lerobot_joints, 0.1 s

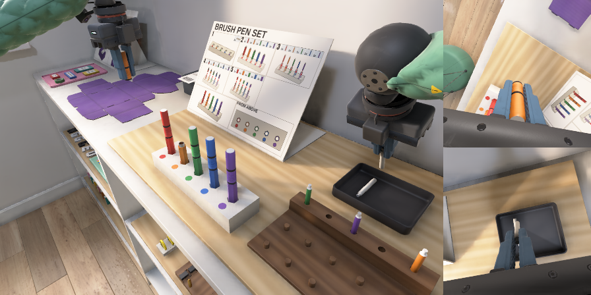R joints 112 34 -105 111 -100 79 -91, 779 -61 128, 43 -7 -90, -18 -98 0, 7. L joints 104 76 -81 109 100 -109 132, 644 518 218, 0 0 -100, 99 11 0, 17. Torso joints 485. Camera 277 -103 435, 62 55 -56, 63 -78 -6
{"right_j1.pos": 112.4, "right_j2.pos": 33.9, "right_j3.pos": -105.0, "right_j4.pos": 111.4, "right_j5.pos": -100.0, "right_j6.pos": 79.4, "right_j7.pos": -91.3, "right_grip.pos": 7, "left_j1.pos": 103.8, "left_j2.pos": 75.9, "left_j3.pos": -81.4, "left_j4.pos": 109.5, "left_j5.pos": 100.4, "left_j6.pos": -109.3, "left_j7.pos": 131.6, "left_grip.pos": 15, "t1.pos": 484.6}

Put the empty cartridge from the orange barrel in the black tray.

{"right_j1.pos": 112.1, "right_j2.pos": 34.7, "right_j3.pos": -105.6, "right_j4.pos": 111.6, "right_j5.pos": -101.7, "right_j6.pos": 78.9, "right_j7.pos": -91.6, "right_grip.pos": 0, "left_j1.pos": 103.8, "left_j2.pos": 75.9, "left_j3.pos": -81.4, "left_j4.pos": 109.4, "left_j5.pos": 100.4, "left_j6.pos": -109.3, "left_j7.pos": 131.5, "left_grip.pos": 10, "t1.pos": 484.8}
